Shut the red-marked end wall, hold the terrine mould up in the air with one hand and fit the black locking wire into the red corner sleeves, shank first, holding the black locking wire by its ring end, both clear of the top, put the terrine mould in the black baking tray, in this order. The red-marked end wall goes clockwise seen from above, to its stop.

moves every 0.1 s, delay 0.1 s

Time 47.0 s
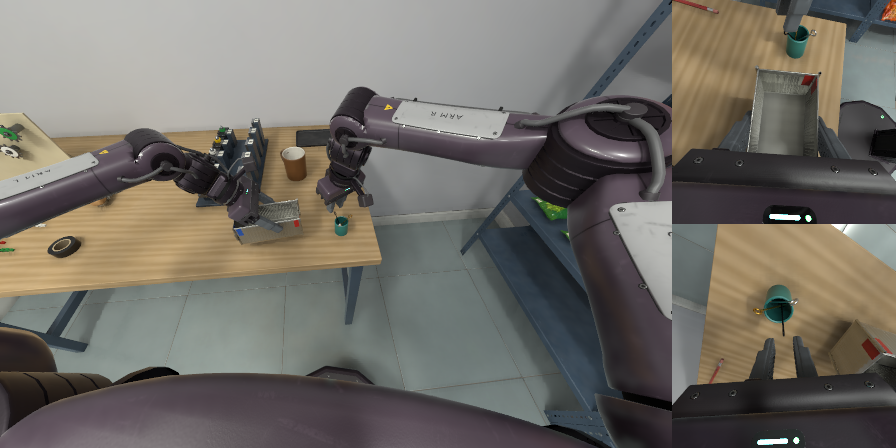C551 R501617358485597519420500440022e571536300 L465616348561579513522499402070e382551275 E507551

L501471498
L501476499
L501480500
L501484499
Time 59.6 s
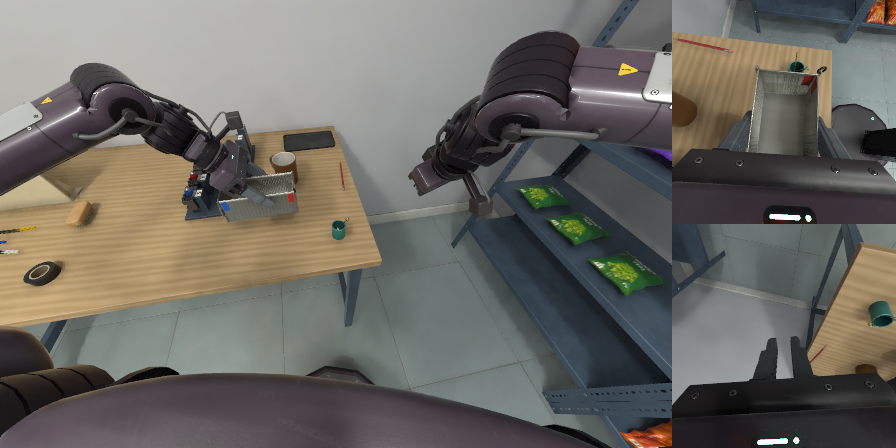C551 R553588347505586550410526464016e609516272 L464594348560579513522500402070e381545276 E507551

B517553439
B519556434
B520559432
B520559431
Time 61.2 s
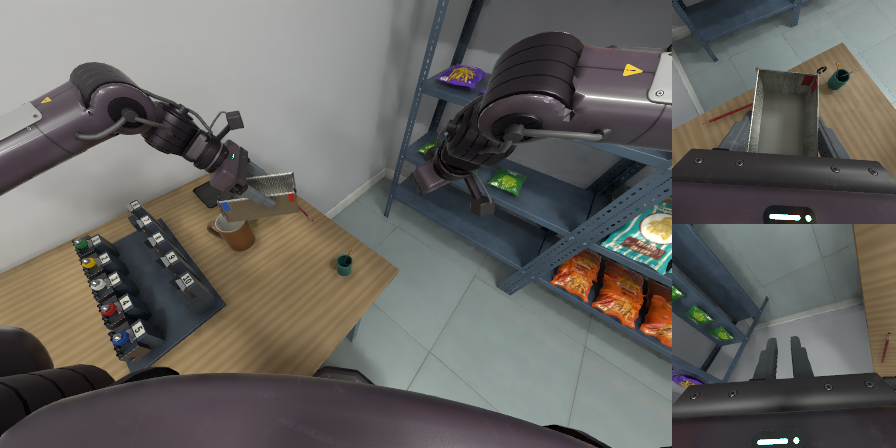C551 R554588346506586550410526464016e611516271 L465594347560579513521500402070e383545275 E507551

hold
hold
hold
hold
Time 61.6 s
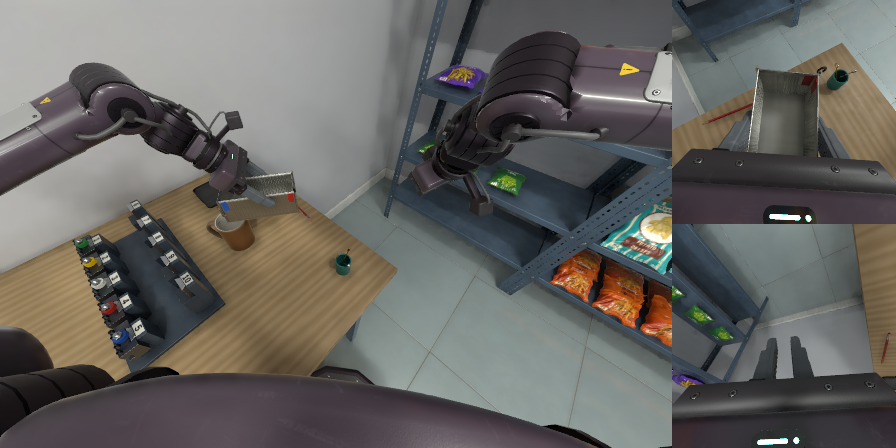C551 R553588347506586550410526464016e610516272 L464594348560579513522500402070e382545275 E507551

hold
hold
L499499501500500502500
L496499503499500503500
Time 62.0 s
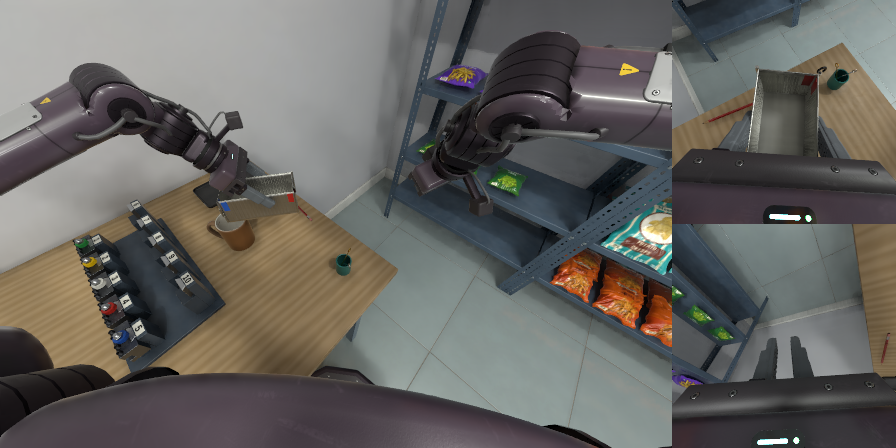C551 R553588347506586550410526464016e610516272 L464594348560579513522500402070e382545275 E507551

L492499507499500505500
L489500510499499507500
L483500517499496507500
L477499525499493505500
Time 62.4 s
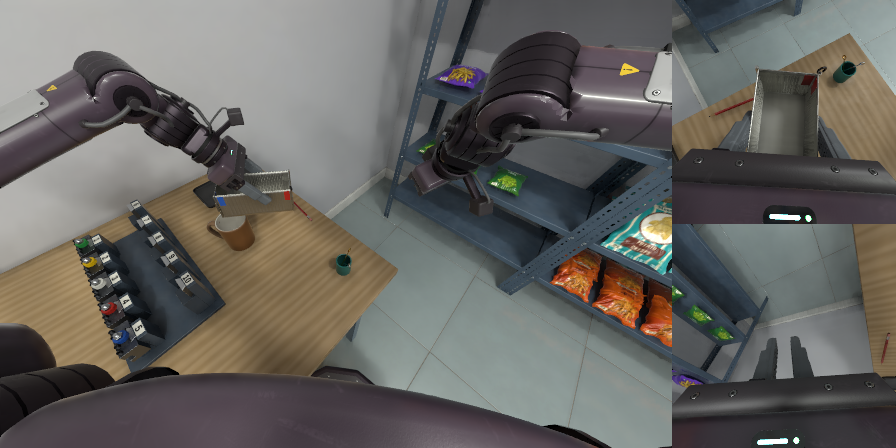C551 R553588347506586550410526464016e610516272 L461594351554583512522500402070e384543279 E507551

L472499532500491503500
L469499535500489501500
L468500536500487500500
L469499536500487500500
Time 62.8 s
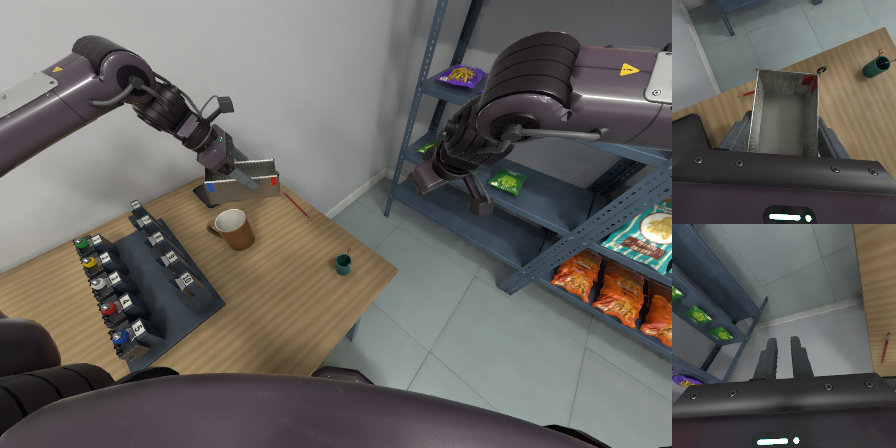C551 R553588347506586550410526464016e610516271 L449594365548586518535500406070e387542283 E507551

L469499536501488501500
L469499536501488501500
L469499536501487500500
L469499536500487500500
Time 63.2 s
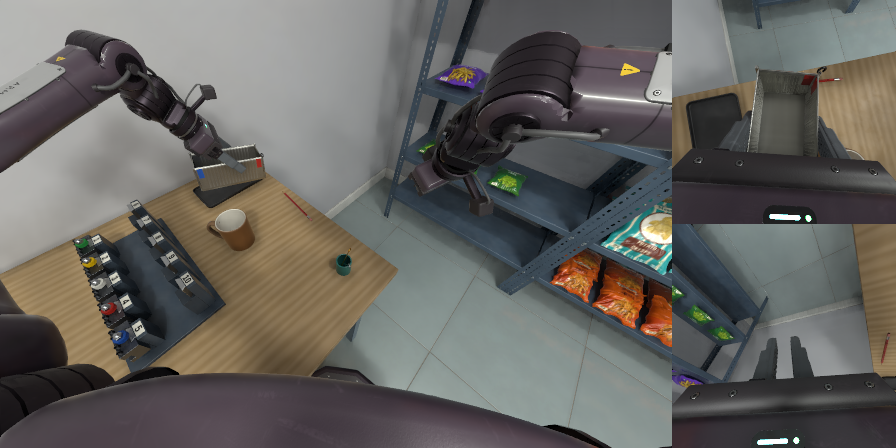C551 R553588347506586550410526464016e610516271 L434595381544586526552500414070e392541289 E507551

L469499536500488500500
L471500535501488501500
L473506531501489501500
L477513526500491500500e546506531
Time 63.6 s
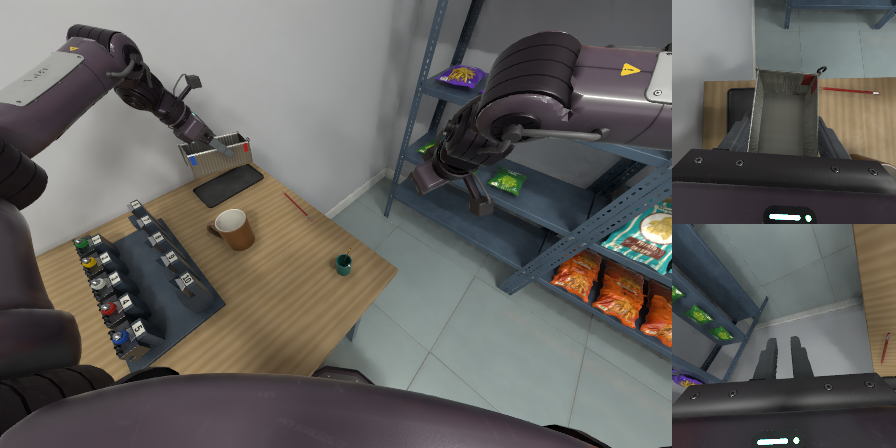C551 R553588347506586550410526464016e610516271 L420596397539586534567499425070e403539299 E507551

L484524519501494500500e539516524
L490532512e524524515
L494538506502499500500e511526508
L498534502503500498500e502524503
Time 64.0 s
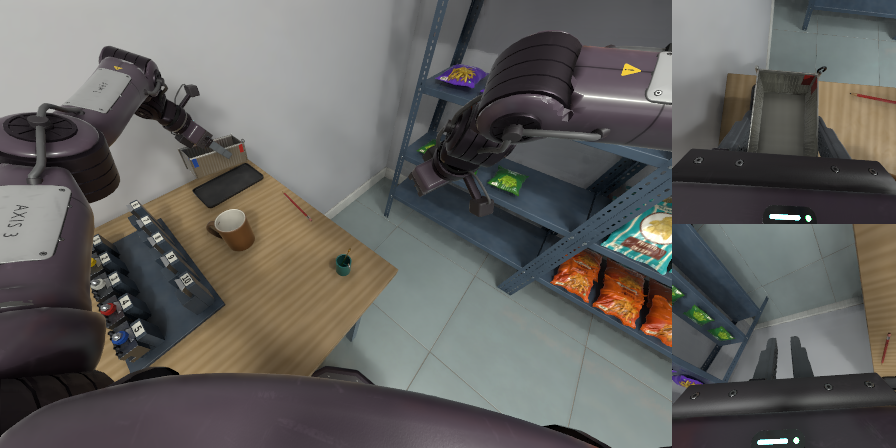C551 R553588347506586550410526464016e610516271 L411606407536585538573500432070e417545308 E507551

L500524499504500496500e494518499
L501514498505500495500e491514496
L503507497505500496500e493511497
L503504497503500497500e495507498
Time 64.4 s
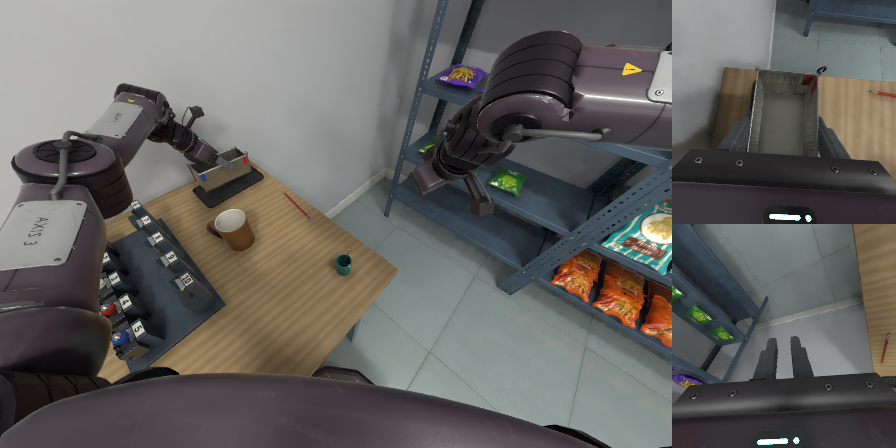C551 R553588346506586550410526464016e610516271 L410618409540581543573500432070e415552307 E507551

Le500503499
L503498496501500500500
hold
L501498496500500500500
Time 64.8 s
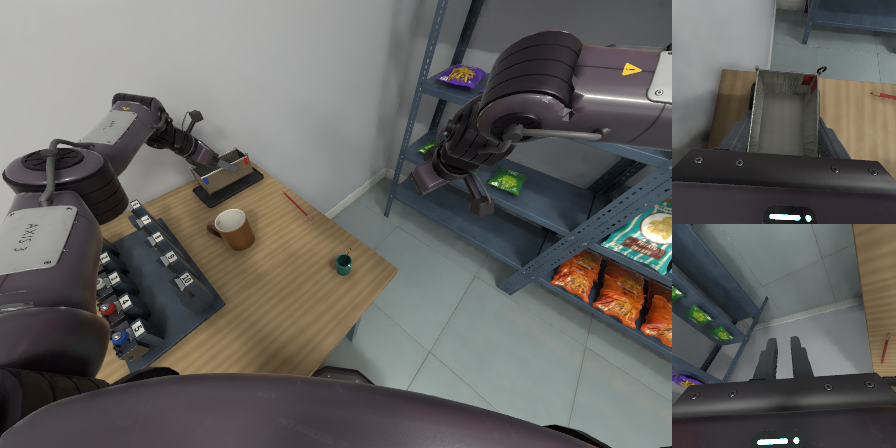C551 R553588346506586550410526464016e610516271 L411619409542579545573500432070e412554306 E507551

hold
hold
hold
hold
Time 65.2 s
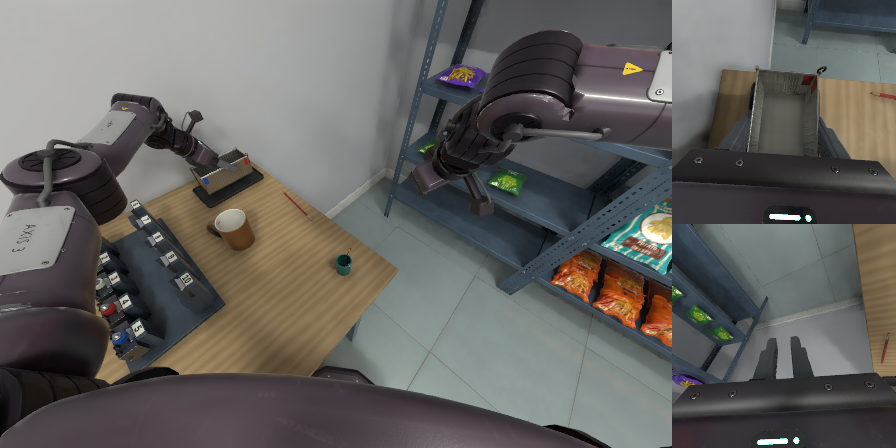C551 R553588347506586550410526464016e610516271 L411619409542579545573500432070e412554306 E507551

L502497495
L502497494
hold
hold
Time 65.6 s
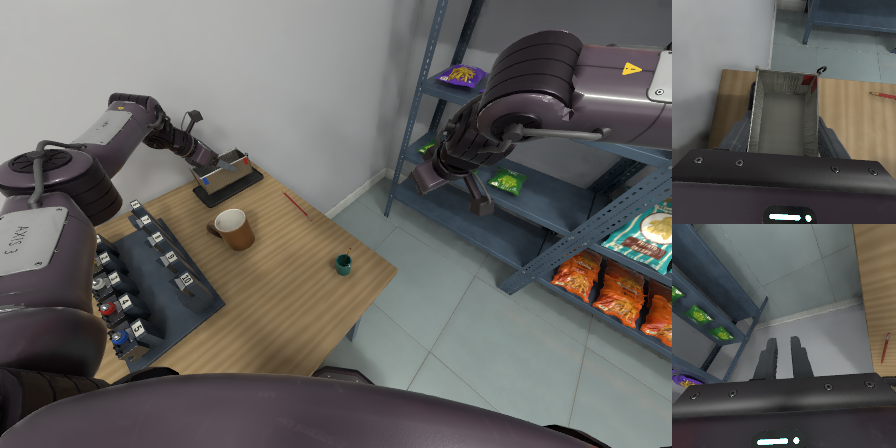C551 R553588347506586550410526464016e610516271 L411619408542579545573500432070e410554305 E507551

hold
L502503497
L502508497
L502510497499500501500
L502508497
